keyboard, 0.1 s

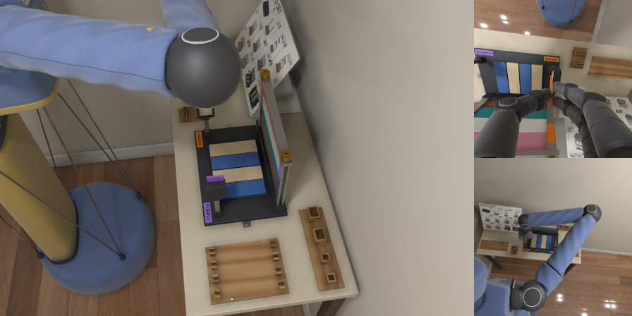R -105 933 930, 14 99 10, -19 -7 98, 0, tips 0 -13 176, 15 8 178, -15 9 178. Base. Camera 2066, 0 81 58, 100 0 0

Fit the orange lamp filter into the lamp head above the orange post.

> d1 f1
